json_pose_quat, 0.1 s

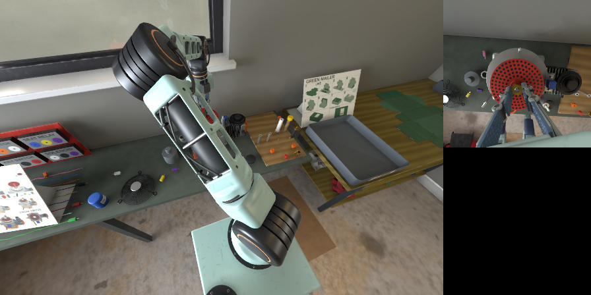R 589 -6 1036, -1 0 -100, 29 -96 0, 25. Base. Camera -10 110 1539, 57 -20 -79, -33 -94 0
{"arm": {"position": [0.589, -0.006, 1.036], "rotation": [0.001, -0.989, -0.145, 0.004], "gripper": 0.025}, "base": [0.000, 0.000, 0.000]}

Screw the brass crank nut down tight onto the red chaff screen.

{"arm": {"position": [0.589, -0.005, 1.036], "rotation": [-0.005, -0.989, -0.147, 0.002], "gripper": 0.039}}
